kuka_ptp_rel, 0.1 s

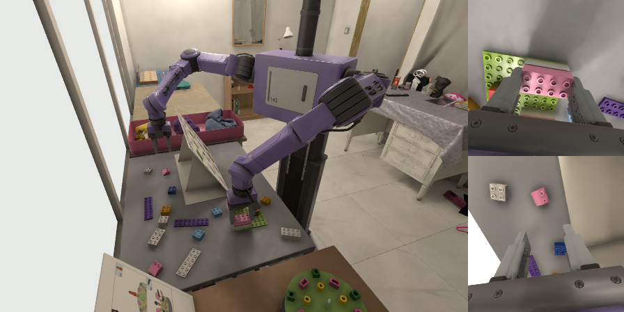R joints 119 79 42 107 -67 -83 -6, 441 -420 153, 0 0 -100, -82 58 0, 47. L joints 101 6 41 92 -63 -50 -37, 448 42 48, 0 0 -100, 81 -58 0, 62. Torso joints 827. Base. Camera 904 400 667, -64 -56 -53, -65 76 0

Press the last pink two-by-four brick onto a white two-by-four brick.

R: PTP_REL {A1 -0.10, A2 -0.22, A3 0.00, A4 -0.19, A5 0.11, A6 0.11, A7 -0.08}
L: PTP_REL {A1 -0.32, A2 -0.09, A3 -0.02, A4 -0.44, A5 0.08, A6 0.02, A7 -0.27}
L: GRIP(52.7)
